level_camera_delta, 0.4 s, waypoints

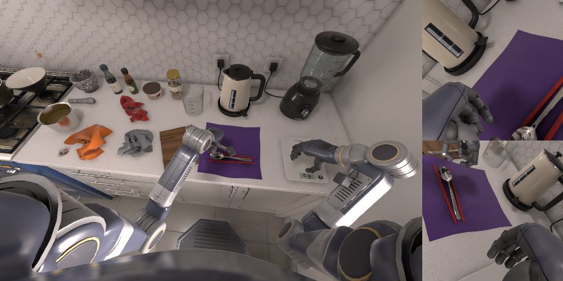R 325 530 241, 0 100 0, -57 0 82, 45, tips 15 17 124, 21 77 125, 4 77 125, -12 78 122, -28 80 109. L 21 606 353, 0 100 -1, -43 -1 -90, 9, tips 17 -30 107, 17 -64 108, 6 -44 74, -10 -41 66, -21 -39 59. Base. Head 6 57. Camera 1096, 0 84 54, 100 0 0

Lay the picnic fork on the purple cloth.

R500500500500500500499t500500500i500500500m500500500r500501500l500501500 L441501529501552500501t500499500i500500500m500500500r500500500l500500500 B500500500
